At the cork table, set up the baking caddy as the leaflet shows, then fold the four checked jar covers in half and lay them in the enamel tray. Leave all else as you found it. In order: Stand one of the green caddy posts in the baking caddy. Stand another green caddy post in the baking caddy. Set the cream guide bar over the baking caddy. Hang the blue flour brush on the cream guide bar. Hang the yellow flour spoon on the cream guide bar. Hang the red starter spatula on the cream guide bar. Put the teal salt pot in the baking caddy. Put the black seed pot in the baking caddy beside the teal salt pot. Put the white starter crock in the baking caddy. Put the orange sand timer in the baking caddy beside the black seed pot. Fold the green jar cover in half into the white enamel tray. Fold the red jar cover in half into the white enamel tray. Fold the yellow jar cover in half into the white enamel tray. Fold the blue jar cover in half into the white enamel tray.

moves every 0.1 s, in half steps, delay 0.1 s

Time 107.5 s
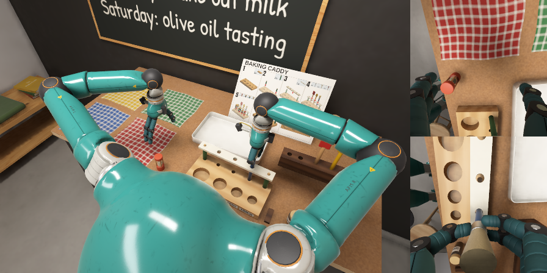C546 R545665385500600500545500589012t500483629i512512630m488512630e602609338 L456671428500600500558500582126t500575645i512426647m488426647e384611406

R499514498
R502512499
R502510499
R500508500
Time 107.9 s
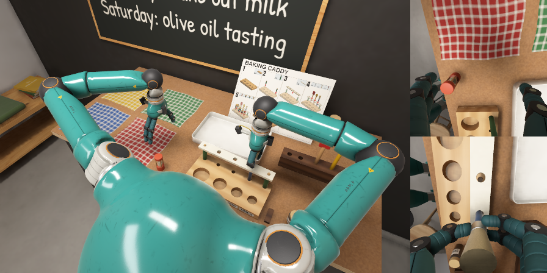C546 R545668385500600500545500589012t500483629i512512630m488512630e602611338 L456671428500600500558500582126t500575645i512426647m488426647e384611406

hold
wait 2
Rt500504498i500496498m500495497
Rt500500501i500499500m500499500
Rt500499500i500501500m500501500
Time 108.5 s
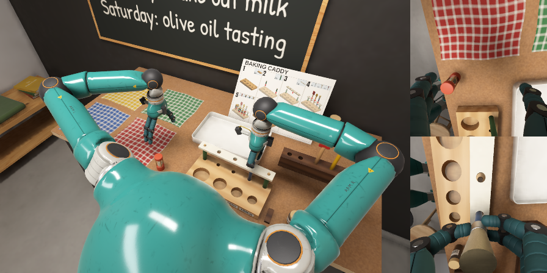C546 R545668385500600500545500589013t500482629i512512630m488512630e602611338 L456671428500600500558500582126t500575645i512426647m488426647e384611406

Rt500498500i500503500m500503500
Rt500497499i500504500m500504500
Rt500492499i500510500m500510500
Rt500485500i500518500m500518500
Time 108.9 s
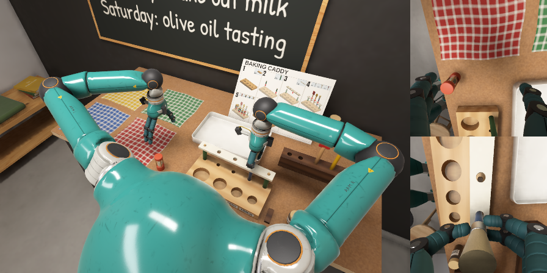C546 R545669385500600500545500589022t500478629i512517630m488517630e602611338 L456671428500600500558500582126t500575645i512426647m488426647e384611406

Rt500488501
Ri500510500m500510500
Rt500498501
hold
